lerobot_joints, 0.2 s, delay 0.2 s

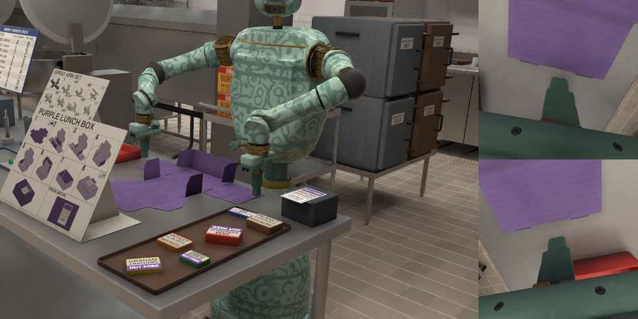R joints 62 52 -77 102 99 -99 -10, 436 -278 931, 0 -2 -100, 100 0 0, 0. L joints 91 49 -117 103 102 -75 -12, 434 266 931, 1 2 -100, -100 -1 -1, 0. Torso joints 416. Base. Camera 1675 1295 1498, -72 -64 -28, -67 74 4
{"right_j1.pos": 62.4, "right_j2.pos": 52.1, "right_j3.pos": -77.2, "right_j4.pos": 101.8, "right_j5.pos": 98.8, "right_j6.pos": -99.5, "right_j7.pos": -10.4, "right_grip.pos": 0, "left_j1.pos": 91.4, "left_j2.pos": 48.7, "left_j3.pos": -116.5, "left_j4.pos": 102.7, "left_j5.pos": 101.6, "left_j6.pos": -74.8, "left_j7.pos": -11.8, "left_grip.pos": 0, "t1.pos": 416.3, "forward.pos": 0.0, "left.pos": 0.0, "turn_left.pos": 0.0}

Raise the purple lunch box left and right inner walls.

{"right_j1.pos": 64.3, "right_j2.pos": 45.7, "right_j3.pos": -83.4, "right_j4.pos": 100.9, "right_j5.pos": 95.3, "right_j6.pos": -108.3, "right_j7.pos": 2.4, "right_grip.pos": 0, "left_j1.pos": 92.2, "left_j2.pos": 40.3, "left_j3.pos": -121.6, "left_j4.pos": 99.6, "left_j5.pos": 99.0, "left_j6.pos": -80.7, "left_j7.pos": -3.2, "left_grip.pos": 0, "t1.pos": 416.0, "forward.pos": 0.0, "left.pos": 0.0, "turn_left.pos": 0.0}
